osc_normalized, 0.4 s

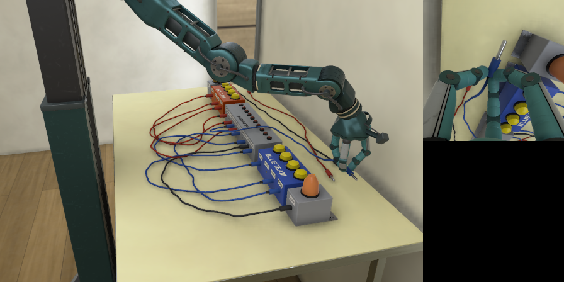R 592 -324 892, 0 0 -100, -98 18 0, 5, tips 0 -17 152, 7 4 149, -5 3 150. Base. Camera 60 -1118 1417, 19 87 -45, 98 -21 -1

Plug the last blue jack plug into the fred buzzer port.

[-0.001, 0.003, 0.200, 0.000, 0.000, 0.000, 0.88, 0.000, 0.000, 0.000, 0.000, 0.000, 0.000, 0.000, 0.000, 0.000, 0.000, 0.000, 0.000]
